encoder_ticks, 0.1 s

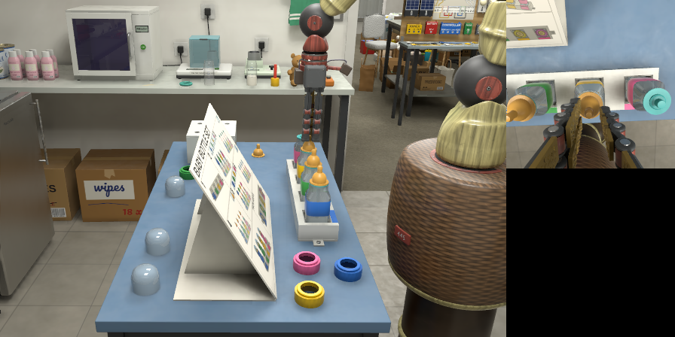R joints 33 -10 34 115 0 41 -13, 364 -216 177, 0 0 -100, -35 -94 0, 24. Torso joints 249. Base. Camera 924 867 578, -32 -86 -39, -94 35 1
2424,1933,2434,3354,2049,2516,1900,24,249,0,0,2048

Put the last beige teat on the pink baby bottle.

2436,1921,2409,3344,2049,2563,1906,34,249,0,0,2048
